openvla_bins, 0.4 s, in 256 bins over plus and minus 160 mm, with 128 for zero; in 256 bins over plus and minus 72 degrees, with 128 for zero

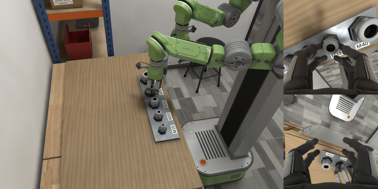R 179 -195 1159, -1 69 72, 56 60 -57, 65, tips 18 -40 147, 18 40 147, -18 40 147, -18 -40 147. L 61 -28 1099, -1 69 72, 26 -70 67, 36, tips 18 26 146, 18 -26 146, -18 -17 144, -18 17 144. Base. Camera 832, 1 -69 -72

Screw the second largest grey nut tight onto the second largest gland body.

128 128 128 128 128 128 131 128 128 128 128 128 128 128 128 128 128 128 128 126 132 127 128 150 151 41 128 124 128 128 132 127 128 131 127 128 125 127 128 128 128
